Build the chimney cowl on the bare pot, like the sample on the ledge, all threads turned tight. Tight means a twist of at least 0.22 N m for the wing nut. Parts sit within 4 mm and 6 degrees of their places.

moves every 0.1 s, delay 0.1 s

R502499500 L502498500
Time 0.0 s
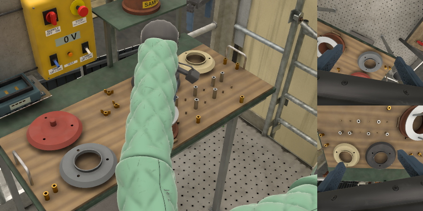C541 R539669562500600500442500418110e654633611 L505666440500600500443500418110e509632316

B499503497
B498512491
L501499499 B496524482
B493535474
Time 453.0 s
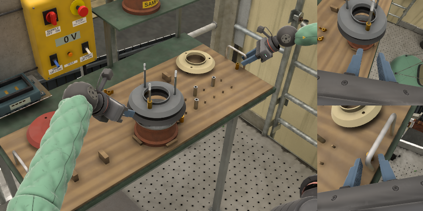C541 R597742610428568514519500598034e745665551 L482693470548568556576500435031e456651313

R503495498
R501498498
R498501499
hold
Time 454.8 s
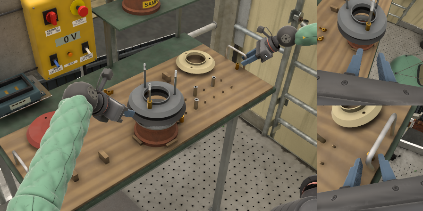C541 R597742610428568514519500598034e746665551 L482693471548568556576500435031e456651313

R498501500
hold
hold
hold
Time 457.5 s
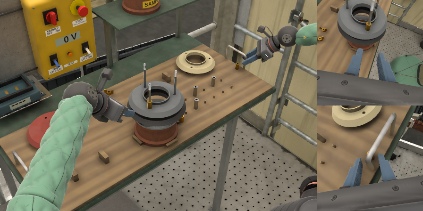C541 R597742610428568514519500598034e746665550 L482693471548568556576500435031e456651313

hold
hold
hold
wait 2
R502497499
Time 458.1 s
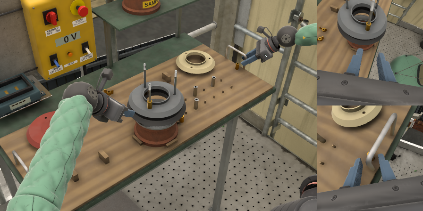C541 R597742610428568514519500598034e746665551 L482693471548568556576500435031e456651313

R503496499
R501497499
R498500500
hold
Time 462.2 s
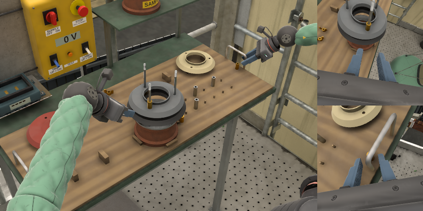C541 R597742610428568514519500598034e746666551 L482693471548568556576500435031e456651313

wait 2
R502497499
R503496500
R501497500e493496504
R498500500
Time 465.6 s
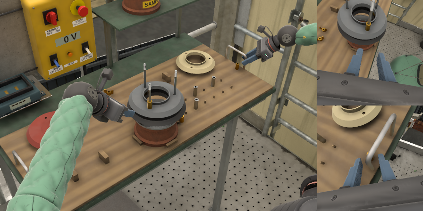C541 R597742610428568514519500598034e746665551 L482693470548568556576500435031e456651313

hold
hold
hold
R502496499
R503495499
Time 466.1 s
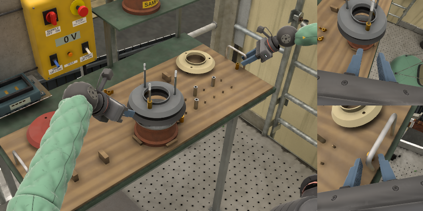C541 R597742610428568514519500598034e745665551 L482693470548568556576500435031e456651313

R501498499
R499501499
R498501499
hold
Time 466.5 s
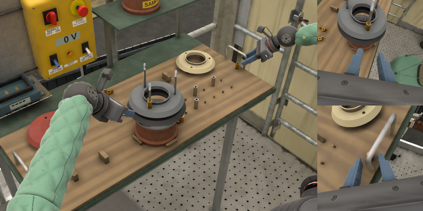C541 R597742610428568514519500598034e746665551 L482693470548568556576500435031e456651313

hold
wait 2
R502496499
R503495498
R502497499
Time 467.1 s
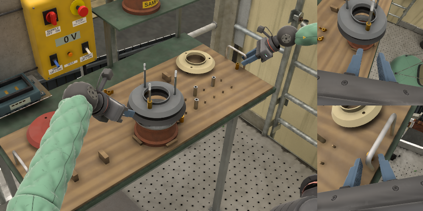C541 R597742610428568514519500598034e746665551 L482693471548568556576500435031e456651313

R499500499
R498501499
hold
hold
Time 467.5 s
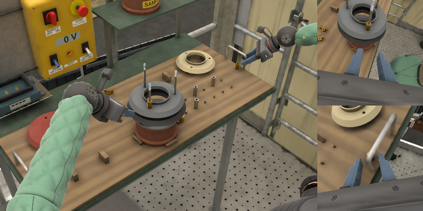C541 R597742610428568514519500598034e746665551 L482693471548568556576500435031e456651313

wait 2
R502496499
R503495500
R501498500
R498501500
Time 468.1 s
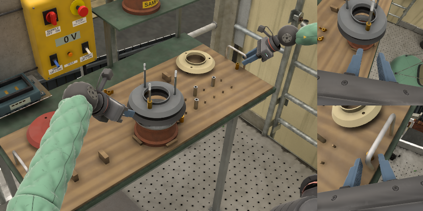C541 R598741610428568514519500598034e746665550 L482693470548568556576500435031e456651313

hold
hold
R500498498
hold
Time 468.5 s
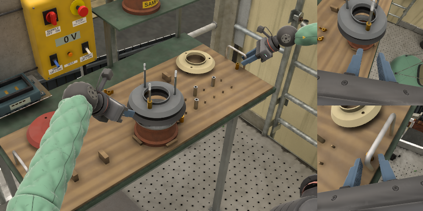C541 R597742610428568514519500598034e746665551 L482693471548568556576500435031e456651313

hold
R502496499
R503495499
R501497499
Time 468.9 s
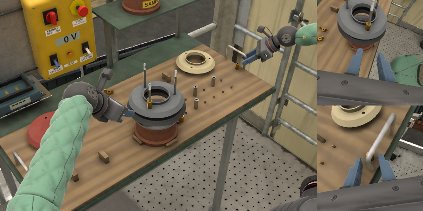C541 R597742610428568514519500598034e746665551 L482693471548568556576500435031e456651313

R498500499
R498501500
hold
R500498499
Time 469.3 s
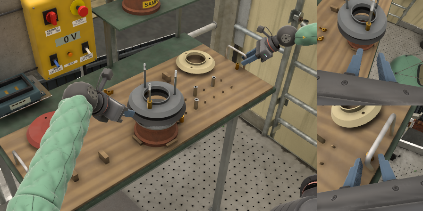C541 R597742611428568514519500598034e746665551 L482693471548568556576500435031e456651313

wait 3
R502497498
R503496498
R501497499
R498500500
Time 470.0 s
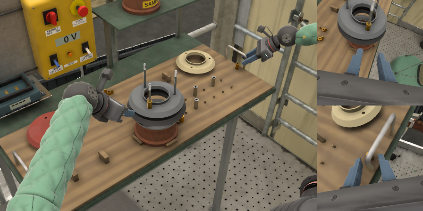C541 R597742610428568514519500598034e746666550 L482693471548568556576500435031e456651313

hold
hold
hold
hold
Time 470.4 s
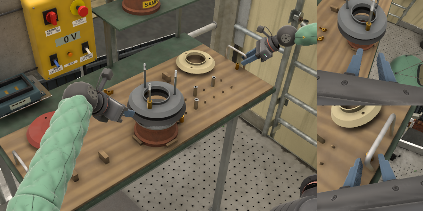C541 R597742611428568514519500598034e746666551 L482693471548568556576500435031e456651313

hold
R502497498
R503496498
R501498499
R498500499
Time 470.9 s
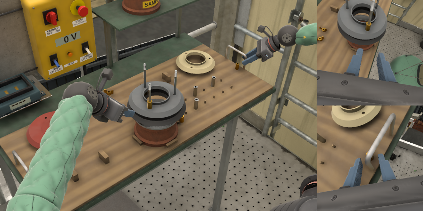C541 R598741610428568514519500598034e746666550 L482693471548568556576500435031e456651313

hold
R499499499
hold
hold
R502497498
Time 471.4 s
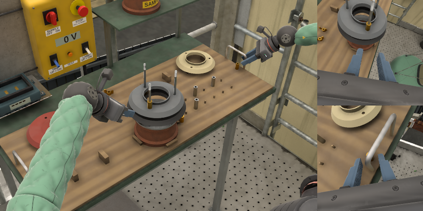C541 R597742610428568514519500598034e746666551 L482693471548568556576500435031e456651313

R503496498
R501498499
R498500499
hold
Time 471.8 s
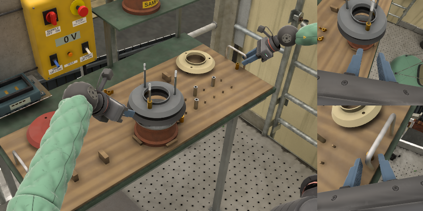C541 R597742610428568514519500598034e746666550 L482693470548568556576500435031e456651313

hold
hold
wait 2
R502497499
R503496499
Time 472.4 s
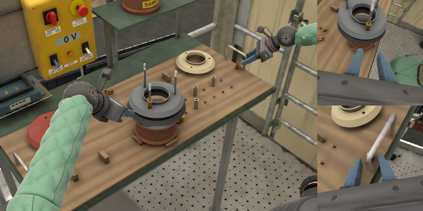C541 R597742610428568514519500598034e746666551 L482693470548568556576500435031e456651313

R501497499
R498500499
hold
hold
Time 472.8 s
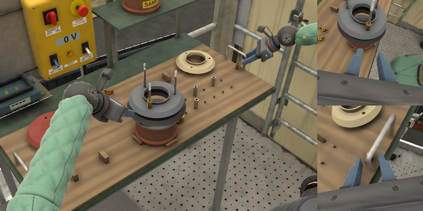C541 R597742610428568514519500598034e746666551 L482693470548568556576500435031e456651313

hold
hold
hold
R502497499
R503496498
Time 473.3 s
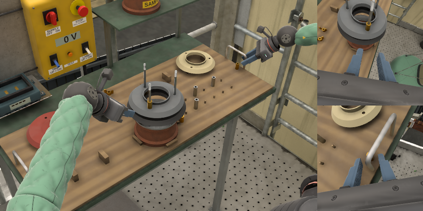C541 R597742610428568514519500598034e746666551 L482693470548568556576500435031e456651313

R501497498
R498500499e492497505
Re490497506
hold
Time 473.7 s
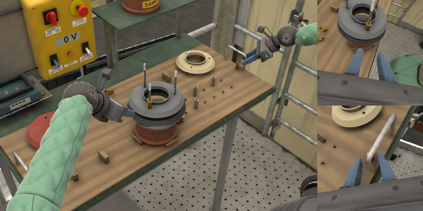C541 R597742610428568514519500598034e746665551 L482693470548568556576500435031e456651313

hold
hold
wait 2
R502497499
R503496500
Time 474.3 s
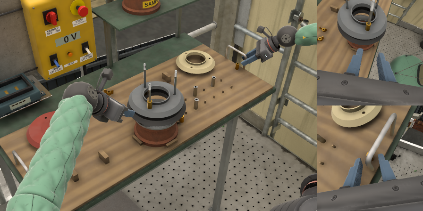C541 R597742610428568514519500598034e746665551 L482693470548568556576500435031e456651313

R501497500
R498500500
hold
hold
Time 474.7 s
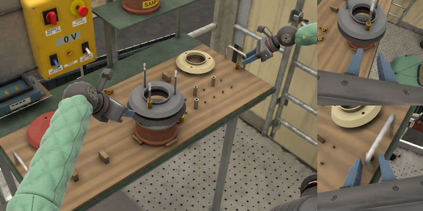C541 R597742611428568514519500598034e746665551 L482693470548568556576500435031e456651313

hold
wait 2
R502497498
R503496498
R501497499
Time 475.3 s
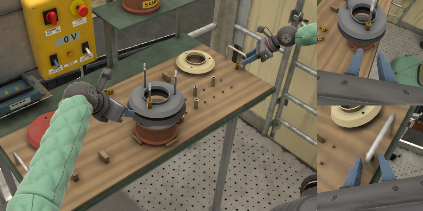C541 R597742610428568514519500598034e746665551 L482693470548568556576500435031e456651313

R498500499
hold
R499500499
hold
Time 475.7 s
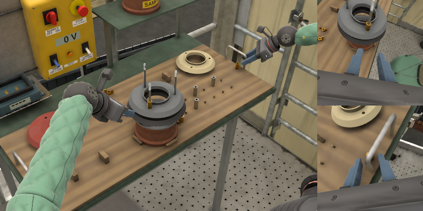C541 R597742610428568514519500598034e746665551 L482693470548568556576500435031e456651313

hold
R502496499
R503495498
R501497499
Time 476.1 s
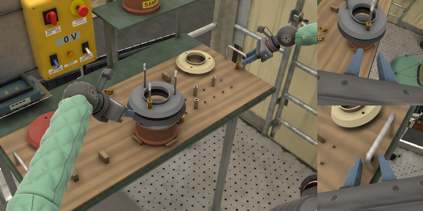C541 R597742610428568514519500598034e746665551 L482693471548568556576500435031e456651313

R499500499
R498501499
hold
R500498499
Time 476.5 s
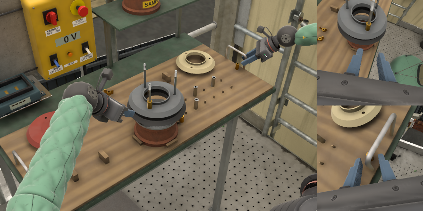C541 R597742610428568514519500598034e746665551 L482693471548568556576500435031e456651313

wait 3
R502497498
R503496497
R501497498
R498500499
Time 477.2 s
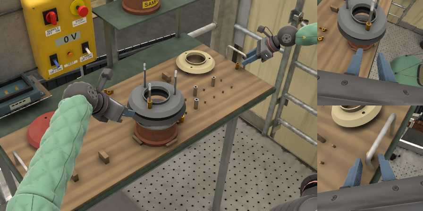C541 R597742610428568514519500598034e746665550 L482693471548568556576500435031e456651313

hold
hold
hold
hold
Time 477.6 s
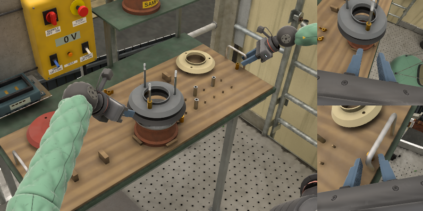C541 R597742610428568514519500598034e746665551 L482693471548568556576500435031e456651313

hold
R502497499
R502496498
R500497498
R498500499
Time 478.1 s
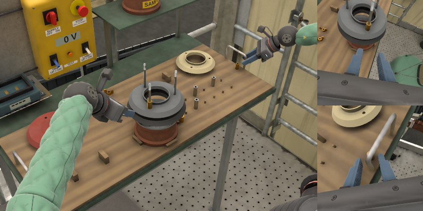C541 R597742610428568514519500598034e746665550 L482693471548568556576500435031e456651313

hold
hold
R500498499
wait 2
R502497499
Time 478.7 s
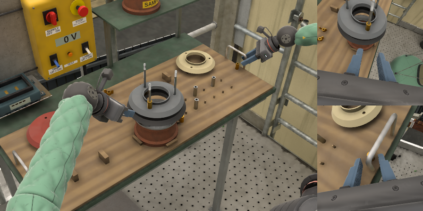C541 R597742610428568514519500598034e746665551 L482693471548568556576500435031e456651313

R503496500
R502497500
R499500500
hold
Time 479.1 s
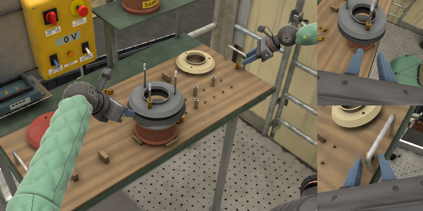C541 R597742610428568514519500598034e746666550 L482693470548568556576500435031e456651313

hold
R500498499
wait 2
R501497498
R502496497
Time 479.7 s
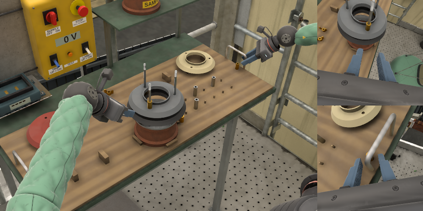C541 R597742610428568514519500598034e746666551 L482693470548568556576500435031e456651313

R501497498
R499500499
R498501499
hold
